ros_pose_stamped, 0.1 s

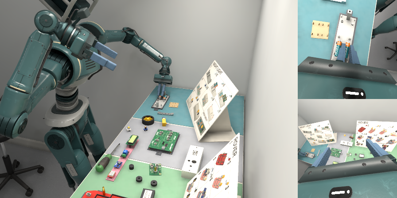R 307 -383 486, 83 13 -55, 17 -98 2, 110. L 426 324 36, -14 -57 -81, -97 24 0, 13. Base. Camera 487 -1135 732, -8 89 -45, 100 9 -1
right_pose: {position: {x: 0.3070, y: -0.3829, z: 0.4857}, orientation: {x: -0.876, y: -0.081, z: -0.474, w: 0.033}}
right_gripper: {position: 0.1100}
left_pose: {position: {x: 0.4265, y: 0.3236, z: 0.0365}, orientation: {x: 0.587, y: -0.747, z: 0.191, w: 0.245}}
left_gripper: {position: 0.0126}
base: {forward: 0.0000, left: 0.0000, turn_left: 0.000}

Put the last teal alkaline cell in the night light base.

left_pose: {position: {x: 0.4267, y: 0.3236, z: 0.0310}, orientation: {x: 0.588, y: -0.747, z: 0.191, w: 0.244}}
left_gripper: {position: 0.0000}
